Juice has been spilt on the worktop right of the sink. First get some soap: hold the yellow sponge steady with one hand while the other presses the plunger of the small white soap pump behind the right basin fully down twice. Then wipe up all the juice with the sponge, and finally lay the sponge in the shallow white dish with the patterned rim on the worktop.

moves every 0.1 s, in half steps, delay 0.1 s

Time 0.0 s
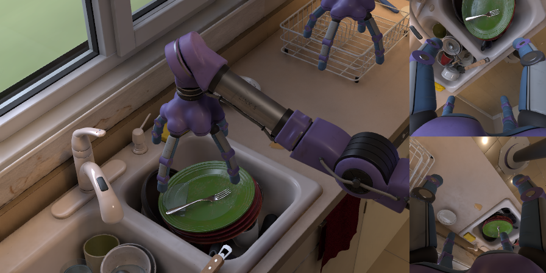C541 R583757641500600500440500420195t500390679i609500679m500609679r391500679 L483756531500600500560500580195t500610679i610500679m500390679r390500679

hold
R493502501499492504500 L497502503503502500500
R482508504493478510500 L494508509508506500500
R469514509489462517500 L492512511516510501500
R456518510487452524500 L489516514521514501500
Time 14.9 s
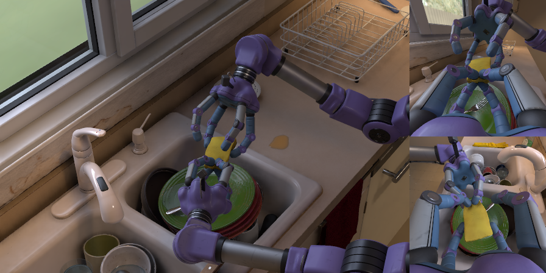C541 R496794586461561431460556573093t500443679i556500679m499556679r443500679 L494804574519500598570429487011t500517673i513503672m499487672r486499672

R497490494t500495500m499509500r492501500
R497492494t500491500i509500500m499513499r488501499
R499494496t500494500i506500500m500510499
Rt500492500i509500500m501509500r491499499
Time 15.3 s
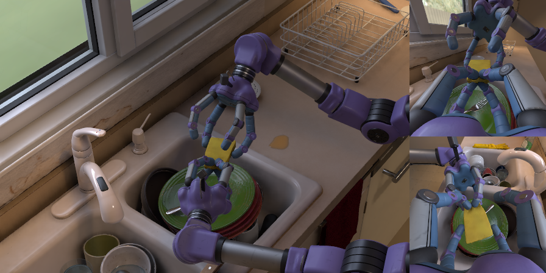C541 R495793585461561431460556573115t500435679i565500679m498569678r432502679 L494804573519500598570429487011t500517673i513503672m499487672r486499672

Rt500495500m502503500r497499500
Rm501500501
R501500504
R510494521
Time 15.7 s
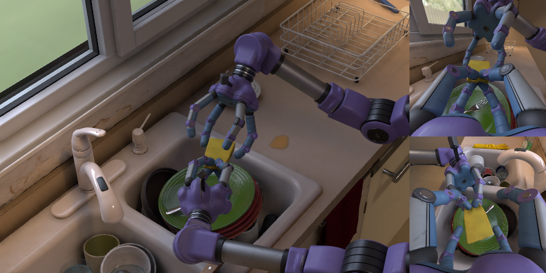C541 R496793585461561431460556573122t500430679i570500679m500572679r429501678 L494804573519500598570429487011t500517673i513503672m499487672r486499672

R519488544
R530484566
R533480578
R530482569
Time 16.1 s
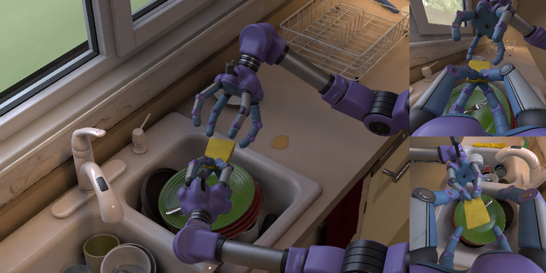C541 R501790597460561431460556573122t500430679i570500679m500571679r429501678 L494804573519500598570429487011t500517673i513503672m499487672r486499672

R523486551
R513494527
hold
hold
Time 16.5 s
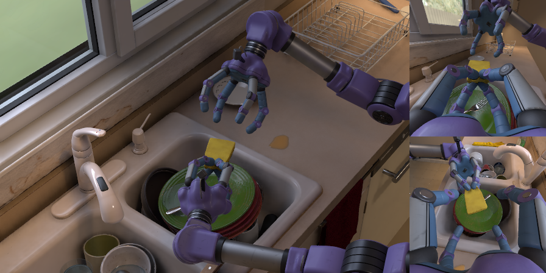C541 R504788604461561431460556573122t500430679i571500679m500571679r429501678 L494804573519500598570429487011t500517673i513503672m499487672r486499672

hold
hold
Rt500505502i498500501m500498501r503500502
Rt500527506i490501506m500490506r508500505
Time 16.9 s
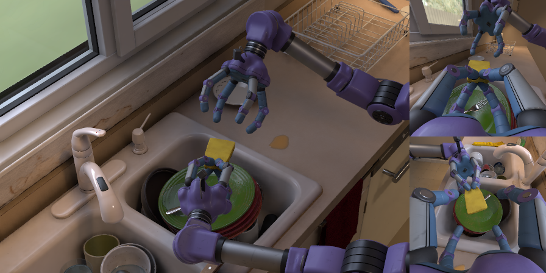C541 R504788604461561431460556573121t500430679i570500679m500571679r429501679 L494804573519500598570429487011t500517673i513503672m499487672r486499672

Rt500555503i476503510m500476510r521502510
Rt500576489i468505509m500468509r534503509
Rt500571477i469504505m499468505
Rt500547477
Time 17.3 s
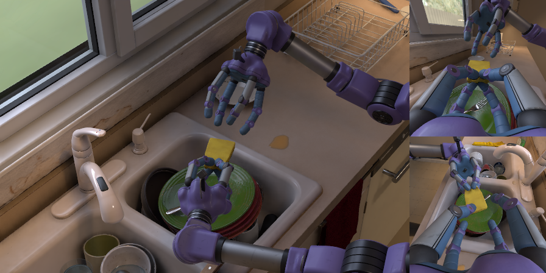C541 R504788604461561431460556573018t500506675i544504690m500544690r455503690 L494804573519500598570429487011t500517673i513503672m499487672r486499672

Rr508500500
Rt500506496i494500498m500494498r504500499
Rt500497502i489499490m501491490r514499489
Rt500485510i494497471m501492471r511498471
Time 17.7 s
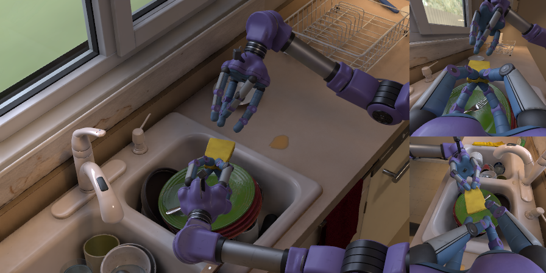C541 R504788604461561431460556573000t500525663i529505687m499531688r468503688 L494804573519500598570429487011t500517673i513503672m499487672r486499672

Rt500478514i503496451m501499451r502497452
Rt500481513i511496457m501506450r489497454
Rt500486509m501500463r488498475
Rt500492504m500505490
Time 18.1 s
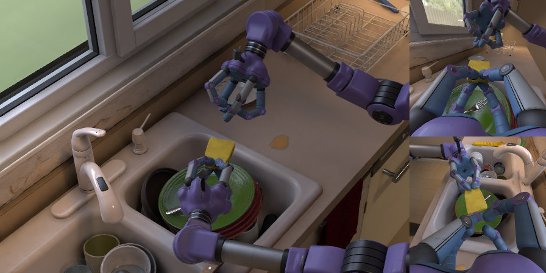C541 R504788604461561431460556573006t500505676i530500638m500531635r470500636 L494804573519500598570429487011t500517673i513503672m499487672r486499672

Ri504500496m500503497r496500496
Ri502500496
R490502504503502503500t500499501
R470508513507504507500i501500498
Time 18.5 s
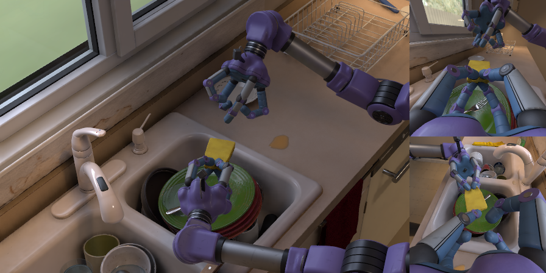C541 R503788604460561432460555573015t500500679i534500633m500534633r466500632 L494804573519500598570429487011t500517673i513503672m499487672r486499672

R448514524511508514500
R429520531514512520500
R422520536517514523500
R422522536519514524500
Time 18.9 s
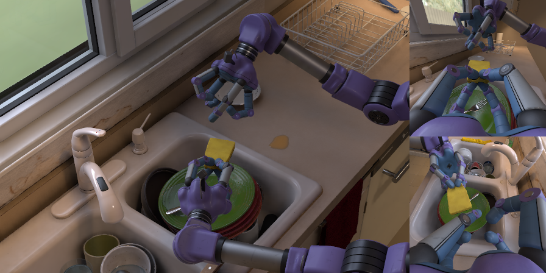C541 R490792611448562441459543581014t500500679i534500632m500534632r466500632 L494804573519500598570429487011t500517673i513503672m499487672r486499672

R425522536520514523500
R425522536520516523500
R428520536521516521500
R431520533521516521500
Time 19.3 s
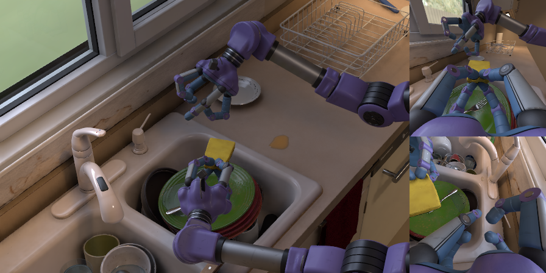C541 R474796619434560455462525589014t500500679i534500632m500534632r466500632 L494804573519500598570429487011t500517673i513503672m499487672r486499672

R435520531523514520500
R437522530523514517500
R439520530523514517500
R442522527526514517500
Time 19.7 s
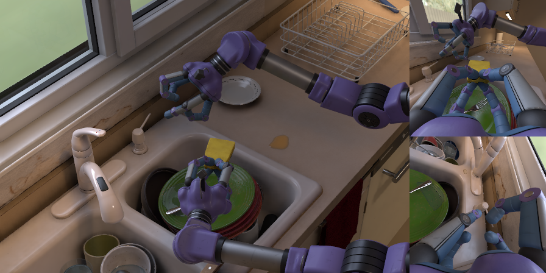C541 R460800625424557470468507594014t500500679i534500632m500534632r466500632 L494804573519500598570429487011t500517673i513503672m499487672r486499672

R445522527526514517500
R449520526527512515500
R453522524527512513500
R456522521527512513500
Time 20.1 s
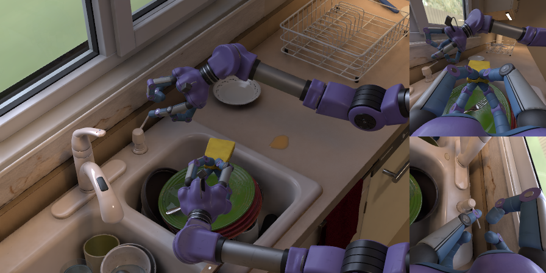C541 R449805632416553486475486596014t500500679i534500632m500534632r466500632 L494804573519500598570429487011t500517673i513503672m499487672r486499672

R459522521530510513500
R465524521531510511500
R470522516527508510500
R477516511521506507500
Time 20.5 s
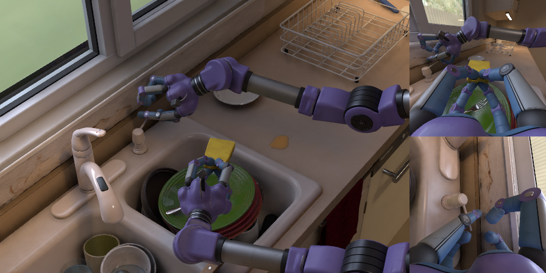C541 R441809636412548501483465592014t500500679i534500632m500534632r466500632 L494804573519500598570429487011t500517673i513503672m499487672r486499672

R486520506521502504500
R492534500525496500500
R503538500525490494500
R518530504517488489500
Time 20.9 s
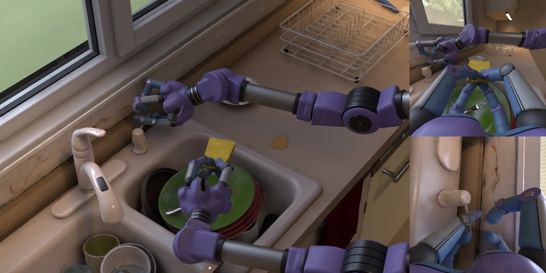C541 R439815637412547507480450584014t500501678i534500632m500534632r466500632 L494804573519500598570429487011t500517673i513503672m499487672r486499672

R533518507506486486500
R542510505496486484500t500498501
R547506501491488486500
R549504493489490489500t500496502
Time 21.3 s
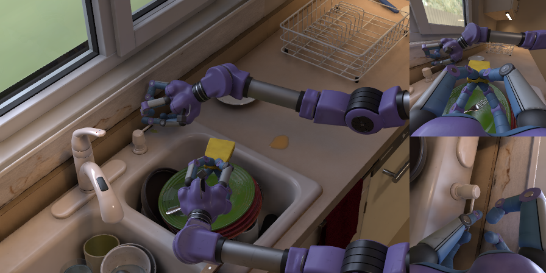C541 R447816637416555499468452582012t500503677i534500632m500534632r466500632 L494804573519500598570429487011t500517673i513503672m499487672r486499672

R545506483489492492500t500495502
R539508474491492494500
R531508466494492497500t500495503
R524508459497492500500t500496502
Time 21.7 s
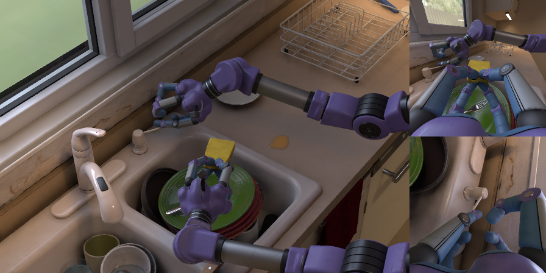C541 R455816632419557492462458583013t500501678i534500632m500534632r466500632 L494803573519500598570429487011t500517673i513503672m499487672r486499672

R515508453497492500500t500496503
R508510452496494501500t500495503
R500508452496494501500
R494506452497494503500t500495502
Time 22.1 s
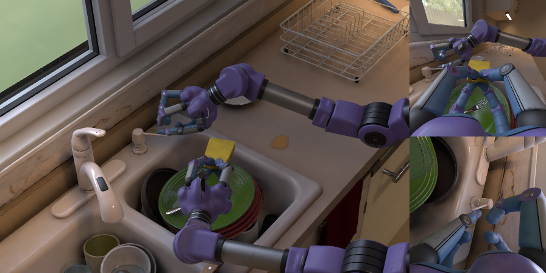C541 R457817622419557487459459582017t500498680i534500632m500534632r466500632 L494804574519500598570429487011t500517673i513503672m499487672r486499672

R486498452497496503500
R480504458497496503500
R474500463497498503500t500501499
R476490470497498503500t500502499
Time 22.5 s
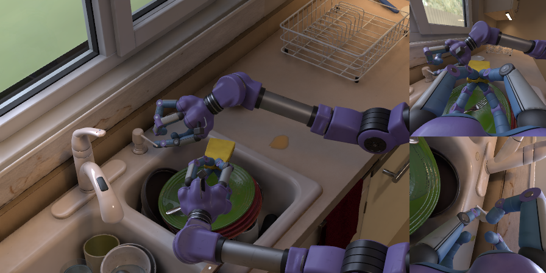C541 R453818613418555484458460581019t500496681i534500632m500534632r466500632 L494804573519500598570429487011t500517673i513503672m499487672r486499672

R484476482497498503500
R501464499497498503500
R507462507t500504498
R507482507t500504498
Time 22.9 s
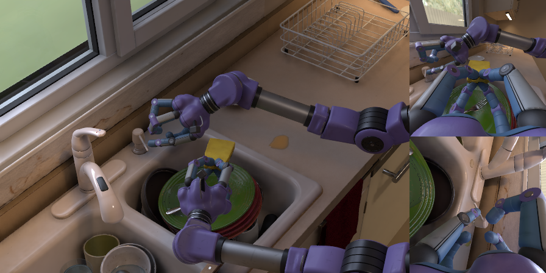C541 R452811612417553483458460581017t500497680i534500632m500534632r466500632 L494803573519500598570429487011t500517673i513503672m499487672r486499672

R501500501
hold
hold
R496498504491506497500 L487508504494492500500
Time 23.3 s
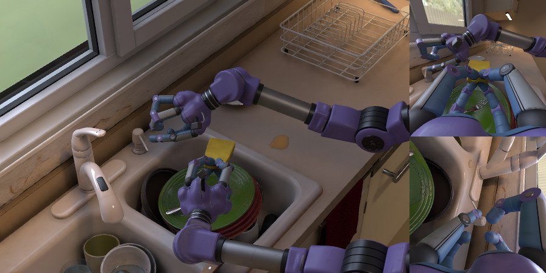C541 R452811612417553482457460581014t500500679i534500632m500534632r466500632 L494804573519500598570429487011t500517673i513503672m499487672r486499672

R490494510482514496500 L473514510489486500500
R485490513474520492500 L462518516484480501500
R483492514470522490500 L453522519483476503500
R485492516469524492500 L452526520483472500500
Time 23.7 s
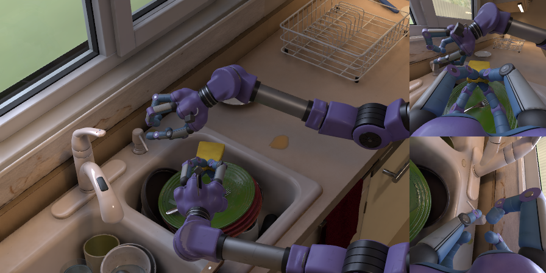C541 R449809614418554483467477592014t500500679i534500632m500534632r466500632 L486808576506510599571430503011t500517673i513503672m499487672r486499672

R486494517469524492500 L451524519483470500500
R485496516470524490500 L451522519484470501500
R483496514469524489500 L452522520487470501500
R483498514467524490500 L453522521489472500500
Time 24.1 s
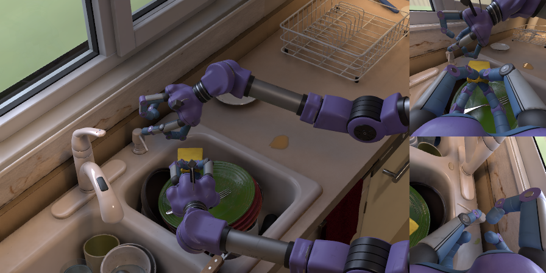C541 R446809618419556485483501599014t500500679i534500632m500534632r466500632 L475813580486520597568431524011t500517673i513503672m499487672r486499672

R485500516469524492500 L455520520489472500500
R483502517470524490500 L456518521490472499500
R483502517470524490500 L459516521491474497500
R485504516470524490500 L462514521493476496500
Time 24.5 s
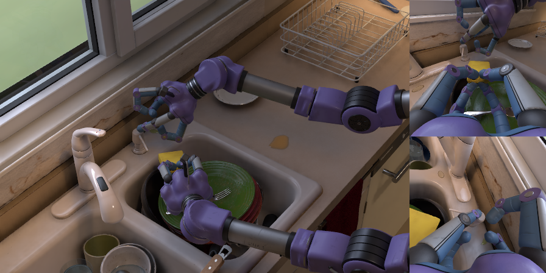C541 R443809621420558486501525597014t500500679i534500632m500534632r466500632 L466817585469527591562432540011t500517673i513503672m499487672r487499672

R485506516470522490500 L463512520493476496500
R486502514474520492500 L472508517493480496500
R492502511480516494500 L480504511494484497500
R496502504489508497500 L490504504
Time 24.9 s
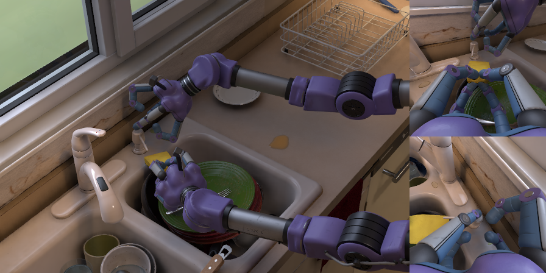C541 R440810624422560486516542589014t500500679i534500632m500534632r466500632 L460819587458531585553433551011t500517673i513503672m499487672r487499672

hold
R499500501
hold
hold
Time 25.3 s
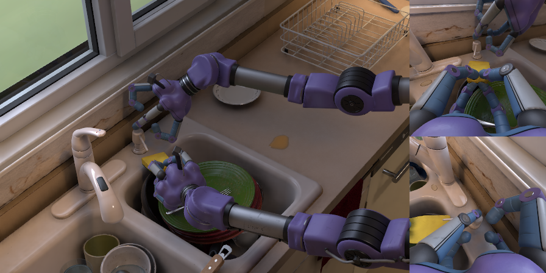C541 R440810624422560486517544588014t500500679i534500632m500534632r466500632 L459819588457532584553433552011t500517673i513503672m499487672r487499672

R501508501499502499500
R503518503497504500500
R501524501501502499500
R500526500507500499500
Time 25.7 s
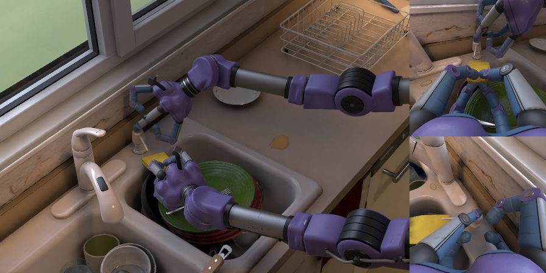C541 R440813625422561486519544588015t500500679i534500632m500534632r466500632 L459819588457532584553433552011t500517673i513503672m499487672r487499672

R500528497513498499500
R501538499514498497500
R501542499513498496500
R501544499510498496500
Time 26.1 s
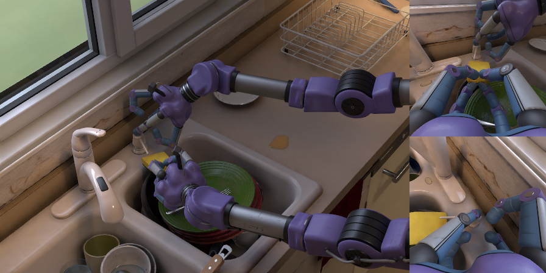C541 R440816625422561491518536592015t500499679i534500632m500534632r466500632 L460819588457532584553433552011t500517673i513503672m499487672r487499672

R504542499507498496500
hold
Rt500504498
Rt500504498
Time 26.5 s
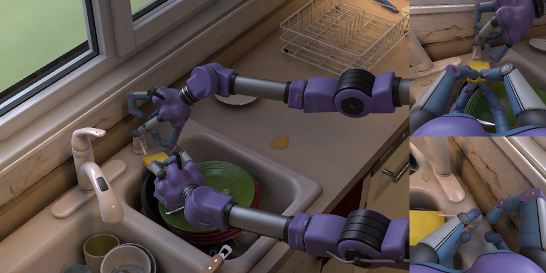C541 R439817625421561492517533593017t500497680i534500632m500534632r466500632 L460819587457532584553433552011t500517673i513503672m499487672r487499672

Rt500505498
R508524500496500496500t500505497 L497500500
R508506500487502496500t500506497 L493500499500498500500
R509488503483504497500t500505497 L490500499500496500500
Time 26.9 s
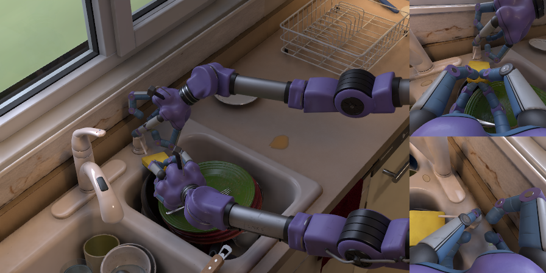C541 R439816624421561490517537591017t500498680i534500632m500534632r466500632 L459819587456532584552433552011t500517673i513503672m499487672r487499672

R509476503482504499500t500506497 L493500499499496499500
R509478503484502499500t500507496 L496500499
R507484504490502499500 L499500499500498500500
R503498503499500499500t500501499 L500500500
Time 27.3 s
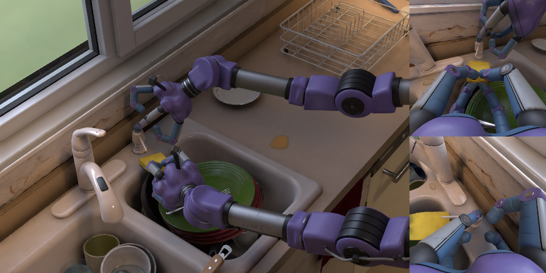C541 R441811625421560486520546586011t500504677i534500632m500534632r466500632 L458819587455532583551433554011t500517673i513503672m499487672r487499672

R500518500508498500500t500497502
R500530500513496499500t500496502
R501534499514496497500t500497502
R500538497514498497500t500497501
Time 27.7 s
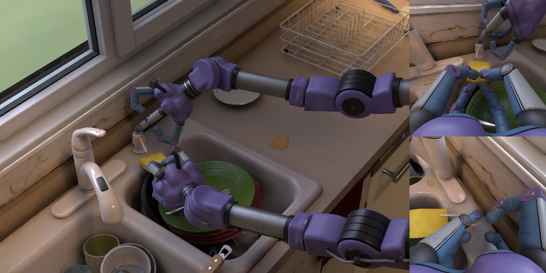C541 R441814625422561489518540590013t500501678i534500632m500534632r466500632 L458819587454532583551433554011t500517673i513503672m499487672r487499672

R500546494513498496500t500498501
R501544496510498496500
R503544497
hold
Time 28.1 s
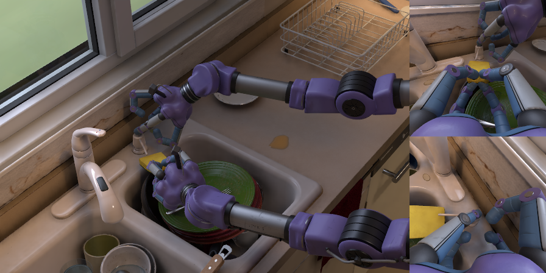C541 R440816625421561492516533593014t500500678i534500632m500534632r466500632 L458819587454532583551433554011t500517673i513503672m499487672r487499672

Rt500498501
hold
hold
hold
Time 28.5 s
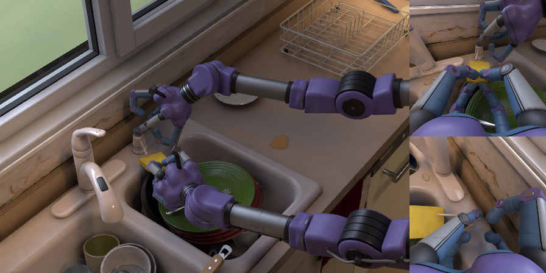C541 R440816625421561492516533593014t500500678i534500632m500534632r466500632 L458819587454532583551433554011t500517673i513503672m499487672r487499672

R506520497490502496500
R506498497482504496500
R506478497477504497500 L506500497503506500500
R506470494479504499500t500499501 L514494491504512501500
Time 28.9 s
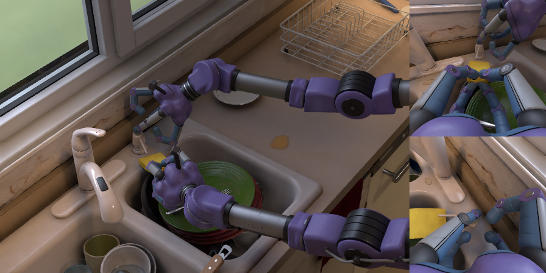C541 R441813625421561487519543589016t500499679i534500632m500534632r466500632 L459819587456531584552433553011t500517673i513503672m499487672r487499672

R500474492476508496500 L524494484504518504500
R499480487472514494500t500501500 L534492483504522504500
R498486479469518492500t500502499 L538488479507524504500
R498494476469518492500 L541484479510526504500
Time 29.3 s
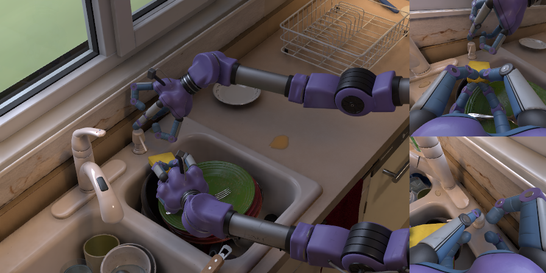C541 R441809622422561483528558576015t500499680i534500632m500534632r466500632 L465817584467527590560433542011t500517673i513503672m499487672r487499672

R498494476469516492500 L545482477511528503500
R500496475469516492500 L547480479510528501500
R498498473469516492500 L547480481511528500500
R498502470469516492500 L549478481514530500500
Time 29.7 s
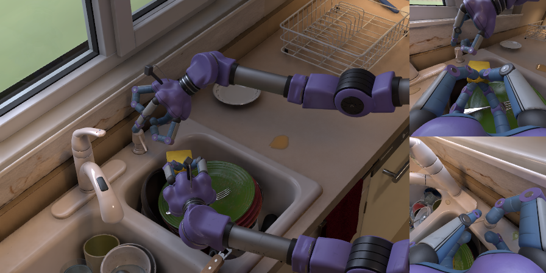C541 R440808617424561478541571557014t500500679i534500632m500534632r466500632 L475812580485520597568431525011t500517673i513503672m499487672r487499672

R497504472469516492500 L551478480514530500500
R500506472469516492500 L551476480516530499500
R500506472467516493500 L551474483518532498500
R498512473470516493500 L551474483521530498500
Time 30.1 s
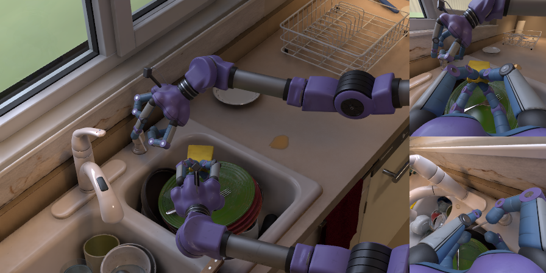C541 R440809611424560473551579534014t500500679i534500632m500534632r466500632 L486807576505510599571429503011t500517673i513503672m499487672r487499672

R498530482484512493500 L542478486518524498500
R503548491499506493500 L532486490513518499500
R511542500501500493500 L517492494
R520518506500496492500
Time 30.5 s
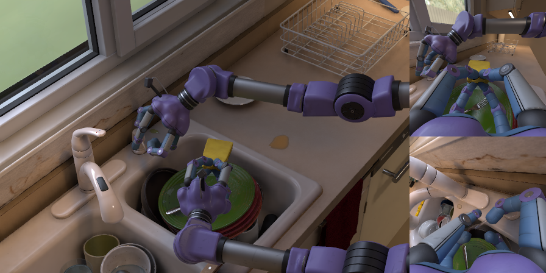C541 R441817608426562473556579526014t500500679i534500632m500534632r466500632 L493804573517500598570429488011t500517673i513503672m499487672r487499672

R533500513499492487500 L503498500
R538496515497488486500
R540496520499486490500
R540498525501486493500
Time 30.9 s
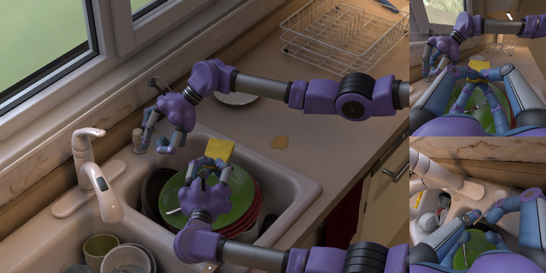C541 R448817611433567468560574529015t500500679i534500632m500534632r466500632 L494804573518500598570429487011t500517673i513503672m499487672r487499672

R534500531504488496500
R528500537504490501500
R524500541504494504500
R519500544504496504500t500501499
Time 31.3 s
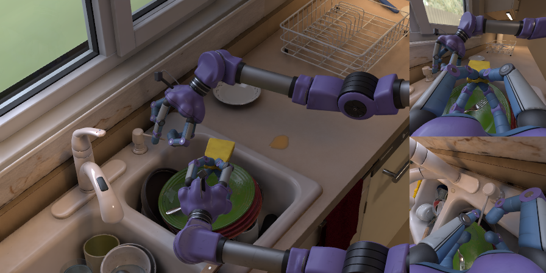C541 R455817618435568465558573535015t500500679i534500632m500534632r466500632 L494804573518500598570429487011t500517673i513503672m499487672r487499672

R512500545507498507500
R503500545511500508500
R495502545518502510500
R485500541524502513500
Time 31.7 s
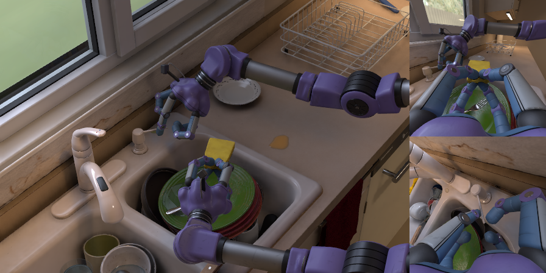C541 R456817628432567471554573542014t500500678i534500632m500534632r466500632 L494804573518500598570429487011t500517673i513503672m499487672r487499672

R476502533527504515500
R468500527528506517500
R468496516521506515500
R472486509514504514500
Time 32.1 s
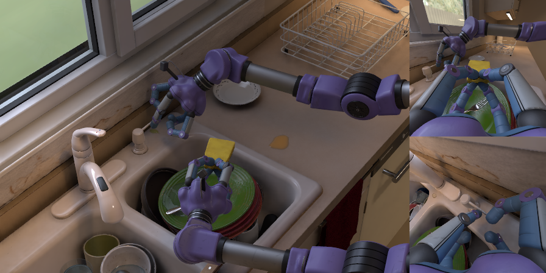C541 R450817634424563485547570553014t500501678i534500632m500534632r466500632 L494804573518500598570429487011t500517673i513503672m499487672r487499672

R489472503501502507500t500499501
R506462497492498500500
R518466490491490497500
R527476484497482497500
